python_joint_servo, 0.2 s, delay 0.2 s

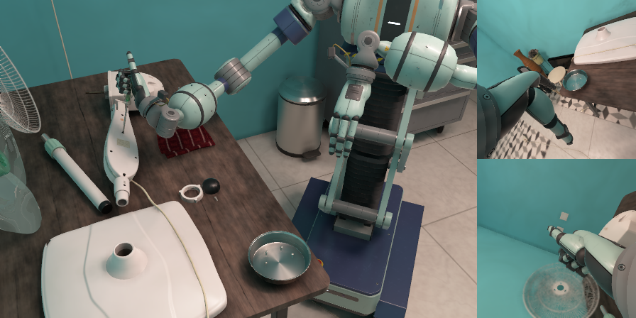R joints 36 38 -12 63 109 99 3, 507 -698 278, 31 -88 37, -94 -33 2, 0, tips 68 94 80, 22 39 60, 5 38 58, -12 34 51. L joints 92 14 -81 107 56 -99 87, 517 -41 253, 0 0 -100, -100 0 0, 96, tips 15 12 123, 21 -106 124, 4 -106 125, -13 -107 122. Torso joints 346. Camera 1496 97 982, -71 -29 -64, -38 93 0
right.servo_j([0.623, 0.672, -0.213, 1.106, 1.910, 1.732, 0.044])
right.gripper.move(0.000)
right.move_thumb(0.068, 0.094, 0.080)
right.move_index(0.022, 0.039, 0.060)
right.move_middle(0.005, 0.038, 0.058)
right.move_ring(-0.012, 0.034, 0.051)
left.servo_j([1.607, 0.252, -1.412, 1.861, 0.985, -1.720, 1.517])
left.gripper.move(0.096)
left.move_thumb(0.015, 0.012, 0.123)
left.move_index(0.021, -0.106, 0.124)
left.move_middle(0.004, -0.106, 0.125)
left.move_ring(-0.013, -0.107, 0.122)
torso.move(0.346)

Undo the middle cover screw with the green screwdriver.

right.servo_j([0.339, 0.841, -0.238, 1.426, 2.041, 1.452, 0.103])
right.move_thumb(0.064, 0.096, 0.080)
right.move_index(0.022, 0.044, 0.057)
right.move_middle(0.005, 0.043, 0.053)
right.move_ring(-0.013, 0.039, 0.047)
left.servo_j([1.607, 0.249, -1.414, 1.857, 0.983, -1.718, 1.515])
